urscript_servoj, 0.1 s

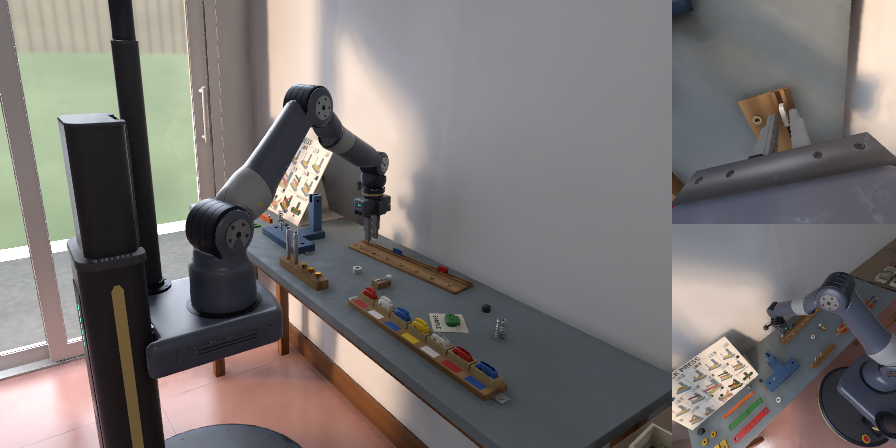R joints -18 55 63 0 63 -79, 598 172 38, 0 0 -100, 99 12 0, 18. Torso joints 413. Base. Camera -295 -988 570, 52 79 -32, 84 -54 2
servoj([-0.3105, 0.9514, 1.0968, -0.0026, 1.0928, -1.3819])
rq_move(213)
set_torso([0.413])
set_base([0.000, 0.000, 0.0000])

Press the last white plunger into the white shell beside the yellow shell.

servoj([-0.3104, 0.9545, 1.0986, -0.0026, 1.0881, -1.3820])
set_base([0.000, 0.000, -0.0001])
